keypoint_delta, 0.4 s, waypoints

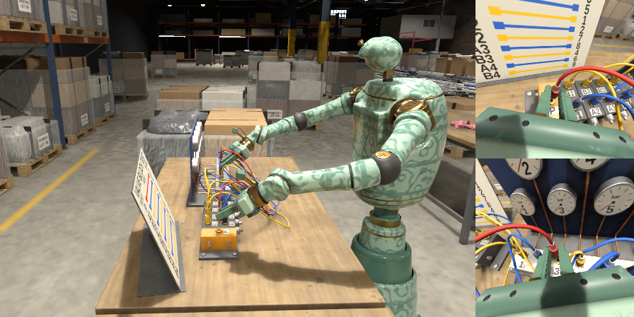R -61 488 1552, -77 56 -32, -38 0 92, 15. L -45 488 1051, -79 56 24, 28 -1 96, 15. Base. Camera 610, 0 28 96, 100 -1 0

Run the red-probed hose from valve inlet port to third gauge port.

R500522500495501514507501487 L497523502496500485505500513 B500500500
